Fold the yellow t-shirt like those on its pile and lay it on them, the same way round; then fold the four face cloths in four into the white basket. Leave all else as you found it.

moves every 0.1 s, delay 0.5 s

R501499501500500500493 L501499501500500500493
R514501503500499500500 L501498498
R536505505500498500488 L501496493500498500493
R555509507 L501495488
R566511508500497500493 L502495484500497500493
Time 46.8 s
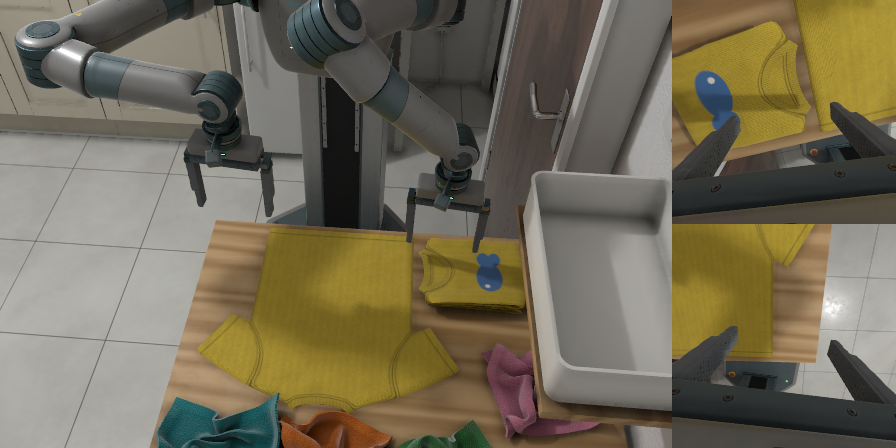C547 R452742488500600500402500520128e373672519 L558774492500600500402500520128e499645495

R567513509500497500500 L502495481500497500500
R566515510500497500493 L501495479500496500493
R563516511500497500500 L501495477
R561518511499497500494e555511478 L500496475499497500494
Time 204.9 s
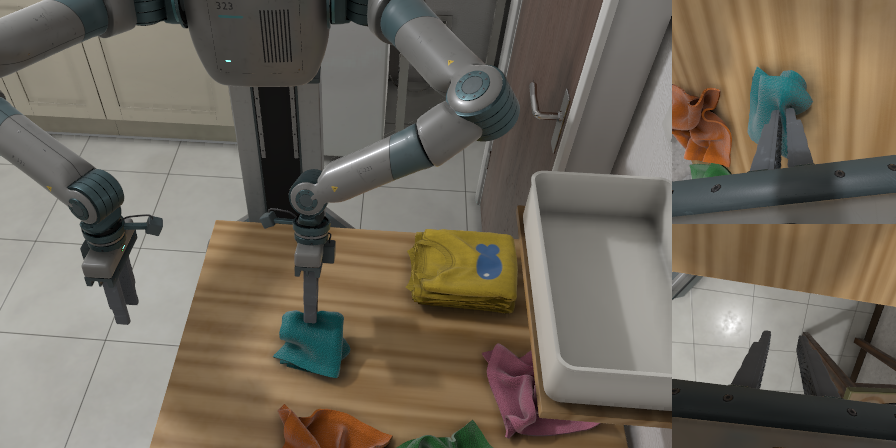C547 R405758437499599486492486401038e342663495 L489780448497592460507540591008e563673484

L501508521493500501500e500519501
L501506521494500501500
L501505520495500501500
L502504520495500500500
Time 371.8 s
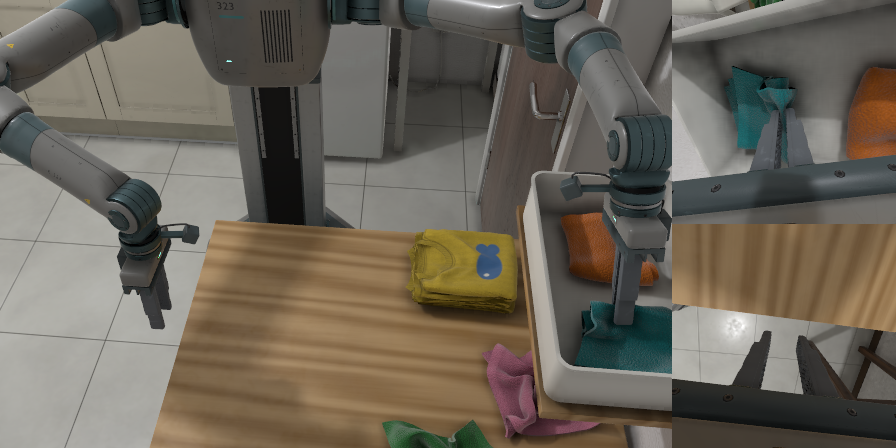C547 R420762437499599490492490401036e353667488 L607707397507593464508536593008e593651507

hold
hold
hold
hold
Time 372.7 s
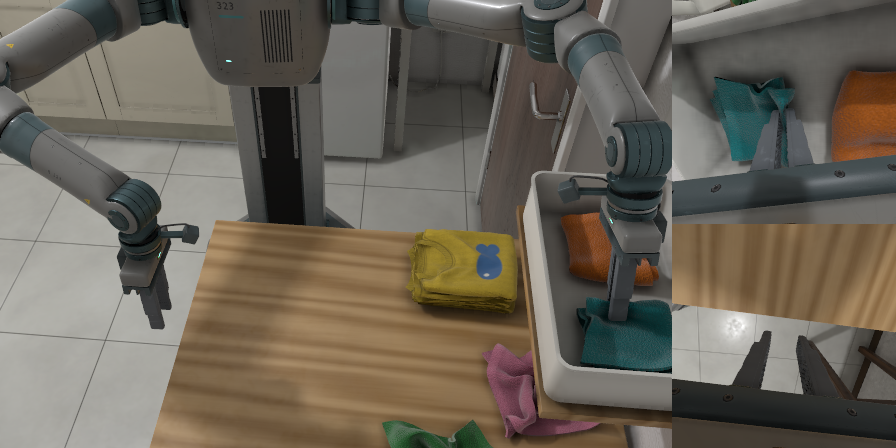C547 R420762437499599490492490401036e353667488 L607711402508595470509529595008e593651508

L493460485486499500500
L493455483485499500500e501488507
L492452483484499500500e501487507
L493450484484499500500e501487507
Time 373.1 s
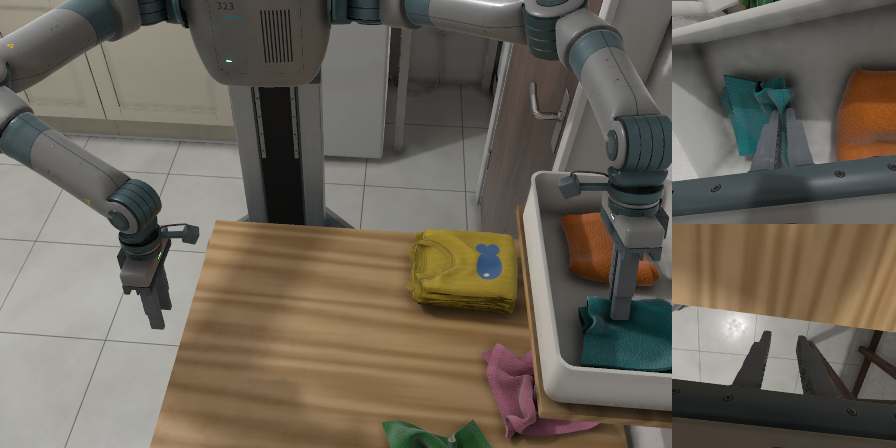C547 R420762437499599490492490401036e353667488 L607707400507594465508534594008e594651509

L493449487485499500500e501488507
L493447490487500500500e497486503
L493444493490500500500
L493442495492500500500
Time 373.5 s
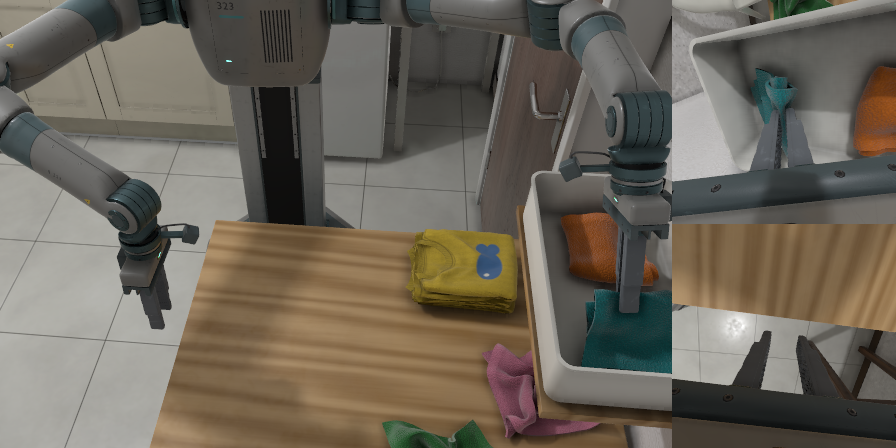C547 R420762437499599490492490401036e353667488 L605695395507588453508547588008e595647511

L492442496493500500500
L491450498494500500500
L490461500494500500500
L485475503
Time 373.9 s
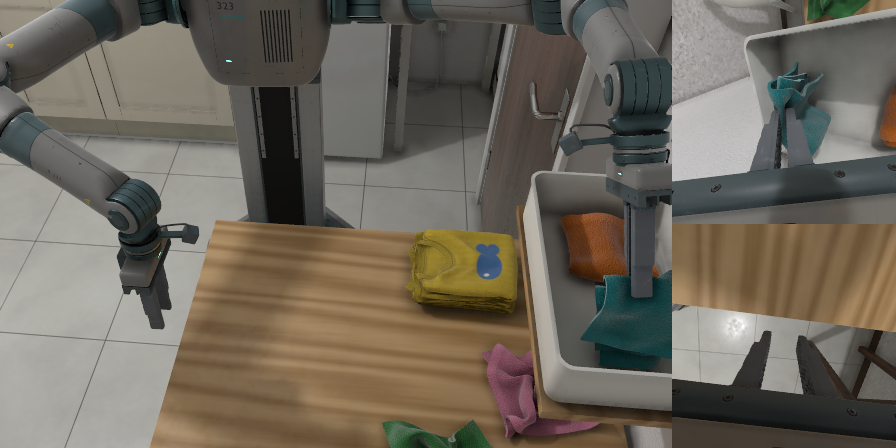C547 R420762437499599490492490401036e353667488 L603680389508579440507560580008e596643515

L479486505e498491502
L469493508
L460495510500500500500
L450497513
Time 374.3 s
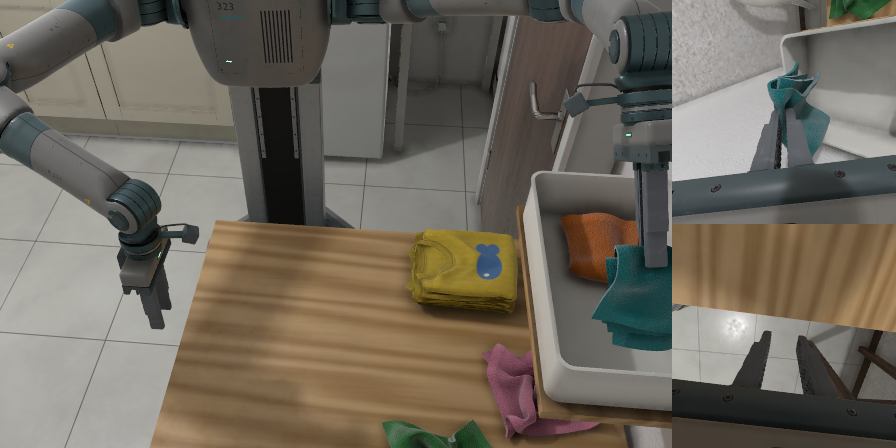C547 R420762437499599490492490401036e353667488 L601662388508575434507566575008e593637514

L444497515e495489501
L440498516e492486500
L441498515
L456498512
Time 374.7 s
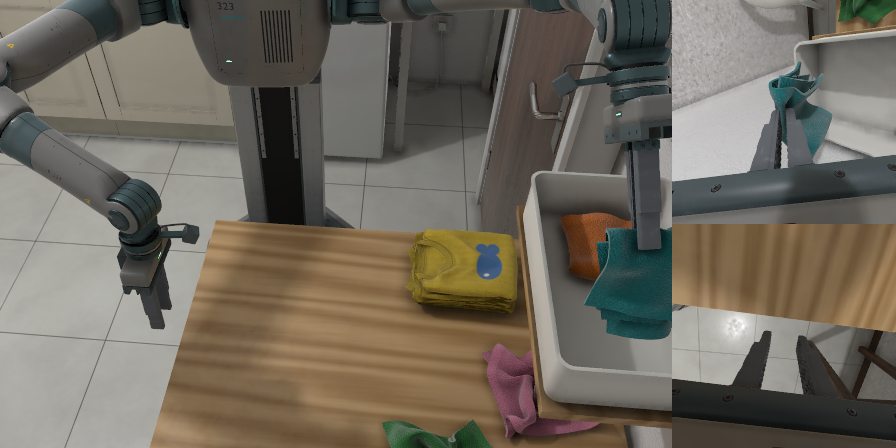C547 R420762437499599490492490401036e353667488 L596656388508572431507568573008e592634516

hold
hold
hold
hold
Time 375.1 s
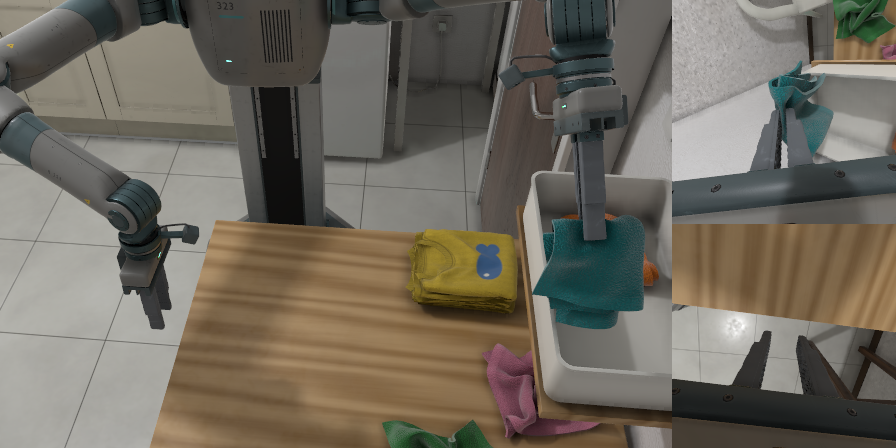C547 R420762437499599490492490401036e353667488 L579655392508573432507568573008e592630518

L499499502500500500500
hold
hold
L499498501
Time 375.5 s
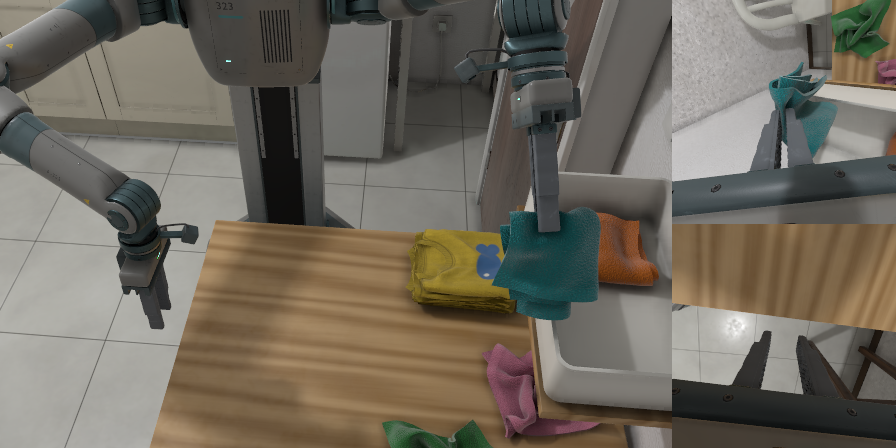C547 R420762437499599490492490401036e353667488 L568655394508573432507568573008e591628519

hold
hold
L481498506
L464499510500500500500
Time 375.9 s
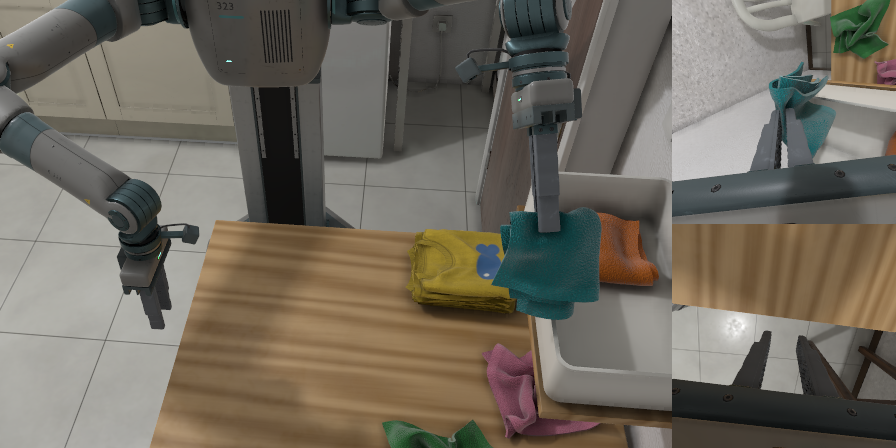C547 R420762437499599490492490401036e353667488 L568655394508573432506567574008e591628518

L451501514502500500500e484489493
L448506517504500500500e481487491
L449513519505501500500
L449521522506501500500
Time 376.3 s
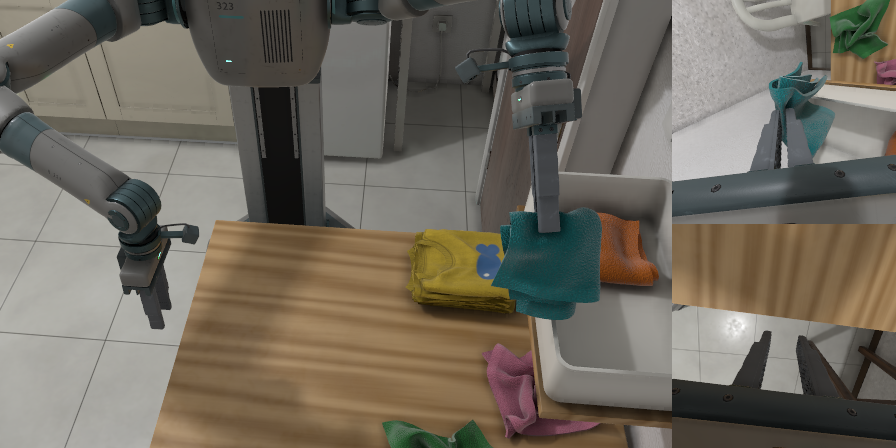C547 R420762437499599490492490401036e353667488 L568655394508573432506567574008e590628518

L451530524506501501500
L451537526507501501500e487499488
L452542526507501501500e486500487
L452546526507501500500
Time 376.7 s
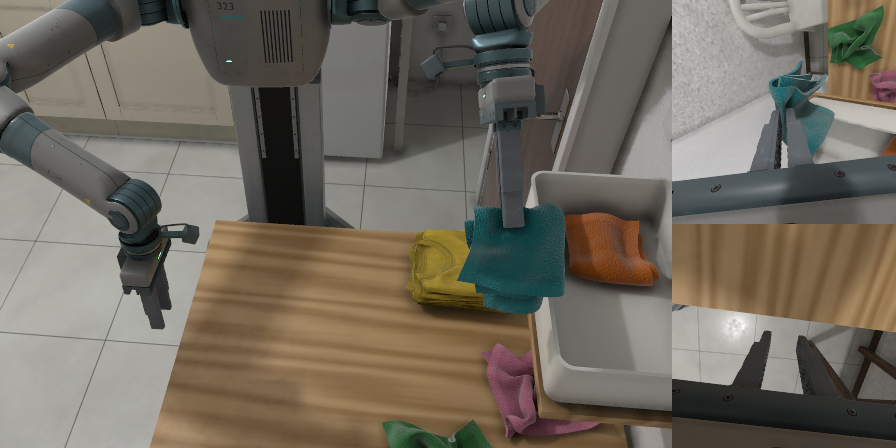C547 R420762437499599490492490401036e353667488 L556656397508574434506566575008e587625517

L454550526507501500500
L456551524507501500500
L459552521507501500500e481508479
L460551518507501501500e478509477
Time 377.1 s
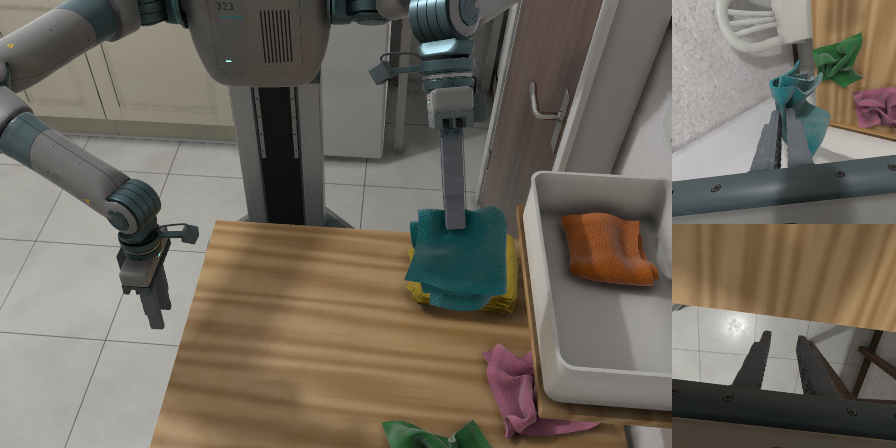C547 R420762437499599490492490401036e353667488 L540665404507578438507561579008e584623515

L462551515508501501500e476511475
L464550512509501502500e475516473
L466552510511501502500e475520472
L467554509511501502500e474523471
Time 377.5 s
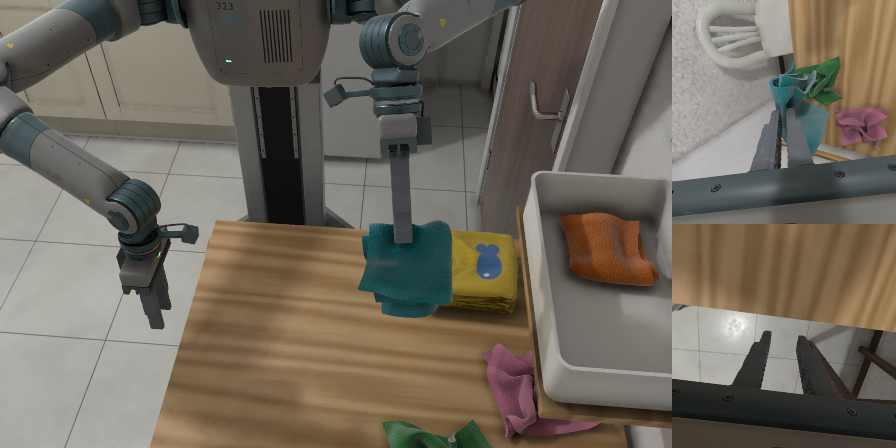C547 R420762437499599490492490401036e353667488 L525681411507583444507556583008e580624511

L469556509511501502500e474526471
L470558509511501502500e474529471
L471561509511501502500e475532472
L473563508511501502500e474536472
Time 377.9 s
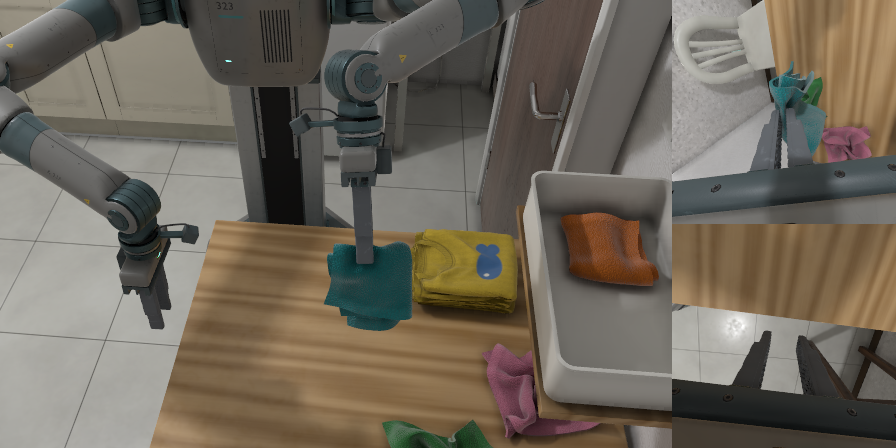C547 R420762437499599490492490401036e353667488 L512697416505587451508549587008e573627504

L474565508510501502500e474539473
L476567507510501502500e476543475
L478569507510501502500e475546476
L480566506510501502500e475547478
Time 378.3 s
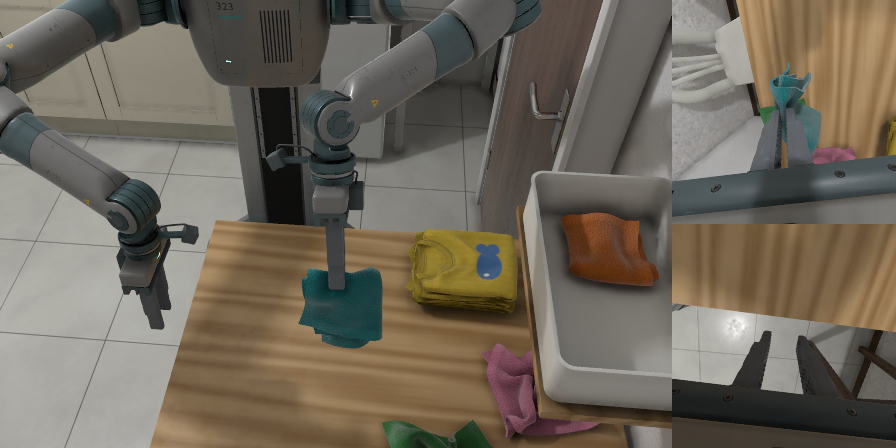C547 R420762437499599490492490401036e353667488 L502716418503592462508538592008e566634495

L486548505507500502500e482535485
L492526504504500501500
hold
hold
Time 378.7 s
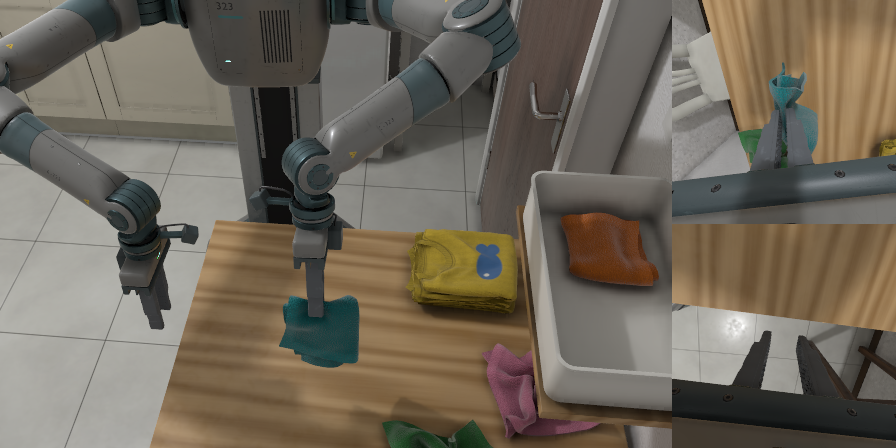C547 R420762437499599490492490401036e353667488 L493737420501596473508527596008e558645487

hold
L500499501501500500500
hold
hold
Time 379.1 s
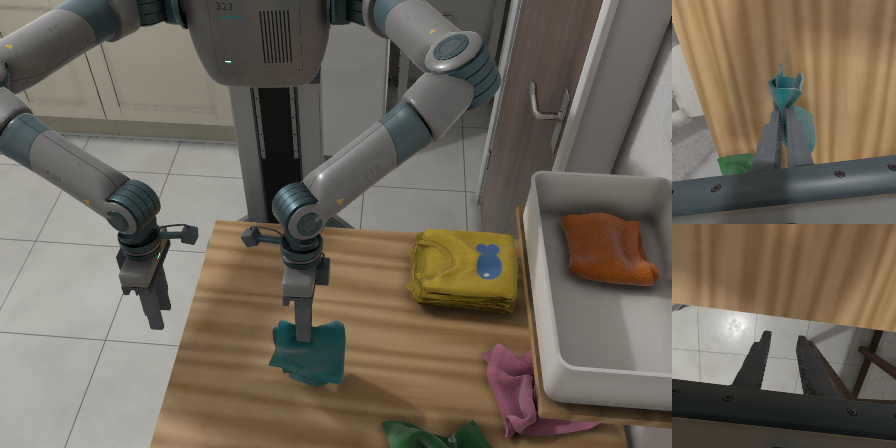C547 R420762437499599490492490401036e353667488 L488755421499598481508519598008e552656482

hold
hold
L501499501
L502499501
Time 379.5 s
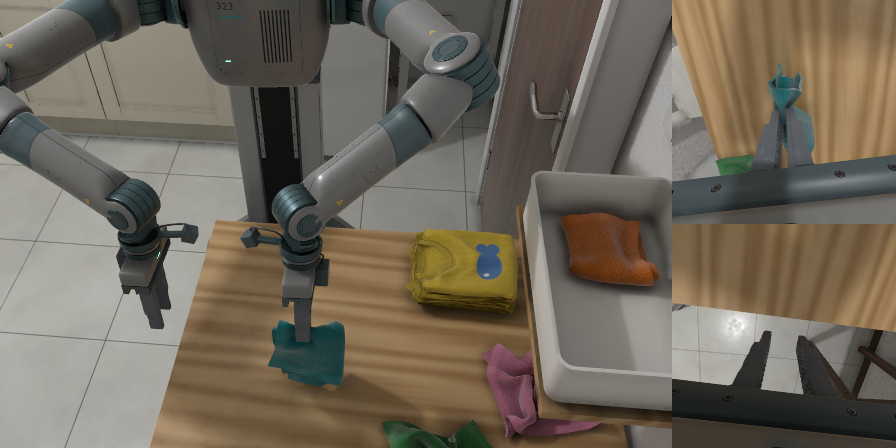C547 R420762437499599490492490401036e353667488 L488755421499598482508518598008e552657482

L503499501501500500500
hold
hold
hold
